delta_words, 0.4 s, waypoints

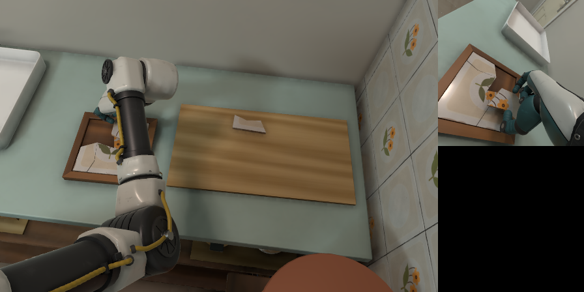R -199 728 498, 2 100 6, -96 0 27, 24, tips 17 19 107, 16 73 108, 6 45 63, -10 42 56, -22 42 51. Base. Camera 779, 4 85 52, 100 -4 0

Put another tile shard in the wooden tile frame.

R left 48 down 11 away 3 tipaway 1 ccw 10 close 15t500509498i501491496m500500500r500499501l501499501 B500501500
